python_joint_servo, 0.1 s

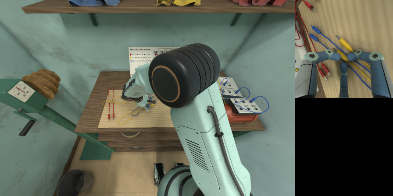R joints -37 32 106 -52 47 -52, 454 200 919, 33 -39 -86, -54 67 -51, 19, tips 0 -18 132, 15 9 133, -15 9 132. Torso joints 279. Base. Camera 46 210 1521, 60 -1 -80, -1 -100 0
arm.servo_j([-0.650, 0.565, 1.846, -0.906, 0.823, -0.908])
arm.gripper.move(0.019)
arm.move_thumb(0.000, -0.018, 0.132)
arm.move_index(0.015, 0.009, 0.133)
arm.move_middle(-0.015, 0.009, 0.132)
torso.move(0.279)
base.move(0.000, 0.000, 0.000)

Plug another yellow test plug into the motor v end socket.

arm.servo_j([-0.628, 0.564, 1.847, -0.915, 0.812, -0.921])
arm.move_thumb(0.000, -0.018, 0.133)
arm.move_index(0.015, 0.008, 0.132)
arm.move_middle(-0.016, 0.009, 0.133)
